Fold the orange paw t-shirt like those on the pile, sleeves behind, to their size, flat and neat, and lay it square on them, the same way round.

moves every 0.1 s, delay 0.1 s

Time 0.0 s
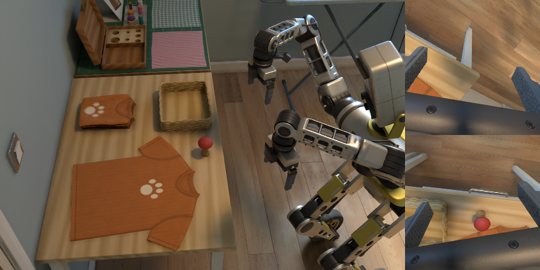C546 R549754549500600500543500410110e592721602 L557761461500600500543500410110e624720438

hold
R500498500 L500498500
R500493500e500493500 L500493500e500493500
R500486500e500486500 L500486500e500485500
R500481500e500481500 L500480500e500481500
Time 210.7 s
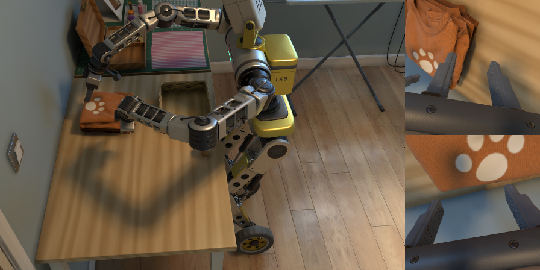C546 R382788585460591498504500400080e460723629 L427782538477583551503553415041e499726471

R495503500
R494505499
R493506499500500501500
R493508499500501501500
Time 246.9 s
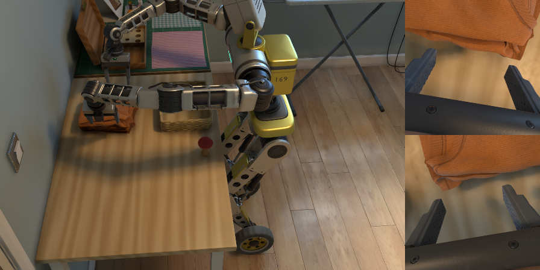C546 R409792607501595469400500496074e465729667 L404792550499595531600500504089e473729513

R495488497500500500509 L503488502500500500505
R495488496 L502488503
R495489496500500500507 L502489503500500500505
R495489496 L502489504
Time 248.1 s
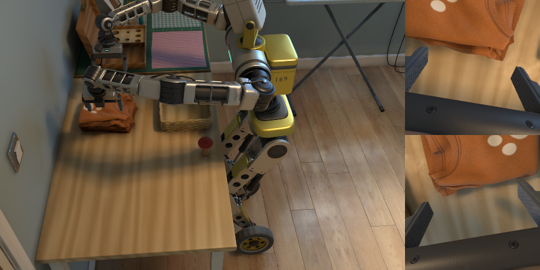C546 R404779603502595469400500496110e463724660 L407779554499595531600500504108e475721512

hold
R501500501 L501500500
R505496503 L507497497
R510492505501500500500 L512492494
R514490507 L516489491499500500500
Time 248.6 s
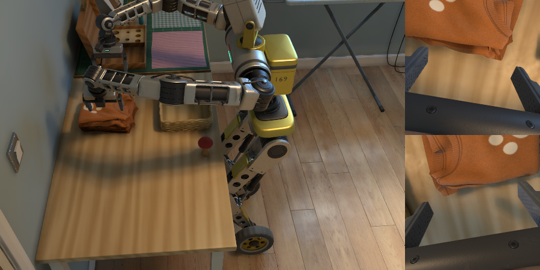C546 R405779603502595469400500496110e463723661 L408779554499595531600500504108e475720510

R516489508501500500500 L519489490
R518488510501500500500 L522488489
R520487510501500500500 L525487489499500499500
R522487511501500500500 L527487488
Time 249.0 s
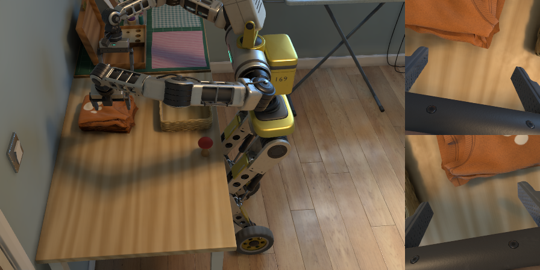C546 R412774607501595470400500496110e467720669 L416774549499595530600500504108e481713500

R524487511501500500500 L528487488499500500500
R525487511501500500500 L530488487499500500500
R526488511502500500500e516491518 L531488487498500499500e522485480
R527490512e516491517 L532489488e523486482
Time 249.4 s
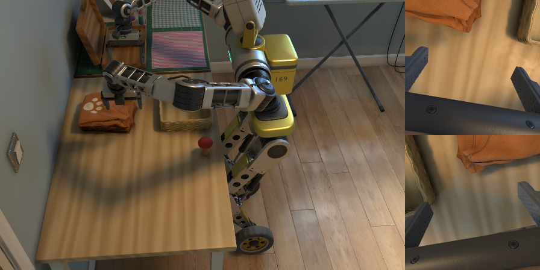C546 R422768612500596472400499496110e473716678 L429768544499596528600500504108e490707490

R528491511502500499500 L532490488498501499500e524489481
R528491511 L532491488e524492481
R528492511502500500500 L532492488498500500500
R528493510 L532493489498500500500
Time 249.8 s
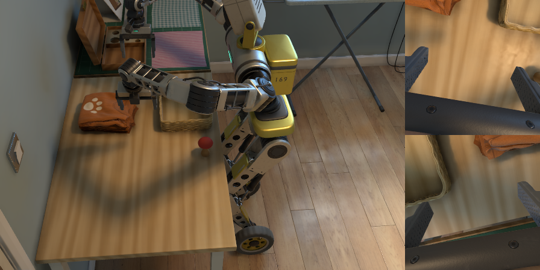C546 R434764617500597474400500497110e481713686 L443764539499597526600500503108e500702481

R527493509502499499500 L530493490498500499500
R525494509502499499500 L529494490498500499500
R524495508502500500500 L527495490
R522496508 L525496492499500500500
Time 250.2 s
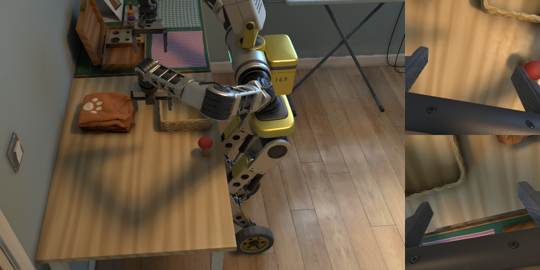C546 R446761621501597477400500496110e487713692 L457761534499597523600500504108e511700474

R520497507501500499500 L523497493498500499500e517498491
R518498505501500499500 L520498495
R515499504 L516499496
R508499502 L509500497e505506494
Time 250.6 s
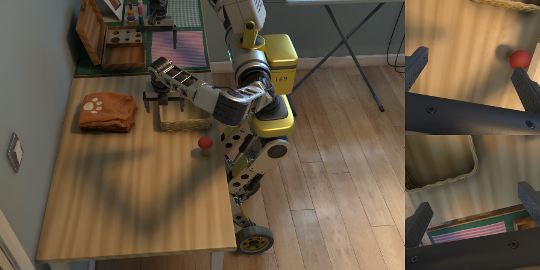C546 R455759624501598479400500497110e493714697 L467759531499598521600500504108e519701469

Le500504498
hold
hold
hold
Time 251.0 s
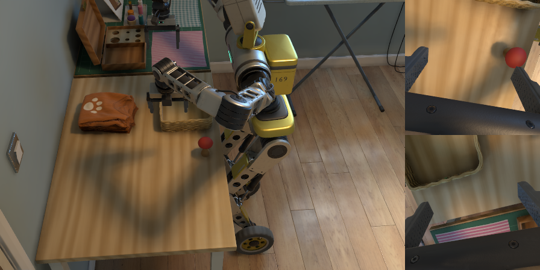C546 R457759625501598479400500497110e494715698 L469759531500598521600499504108e520702468

hold
hold
hold
hold
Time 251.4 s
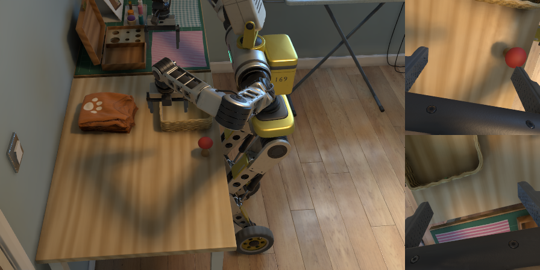C546 R457759625501598479400500496110e494715698 L469759531500598521600499504108e520702468

hold
hold
hold
hold
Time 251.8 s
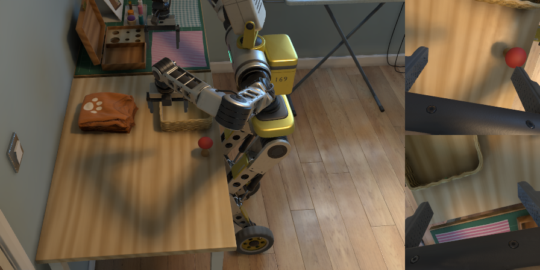C546 R457759625501598479400500496110e494715698 L469759531500598521600499504108e520702468

done
